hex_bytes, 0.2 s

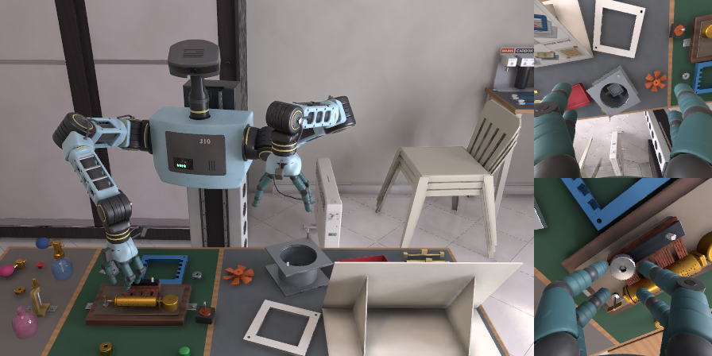R -382 853 1089, 0 100 0, 84 0 -54, 32, tips 19 -24 131, 19 25 131, -19 24 131, -19 -24 131. L 41 610 1093, 0 100 0, -99 0 17, 112, tips 19 66 131, 19 -66 131, -19 -66 131, -19 66 131. Base. Camera 1733, 0 45 89, 100 0 0

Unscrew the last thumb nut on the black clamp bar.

803802804800800800B63800800800800800800800800800800800800800800800800800800000800800800800800800800800800800800800800800800
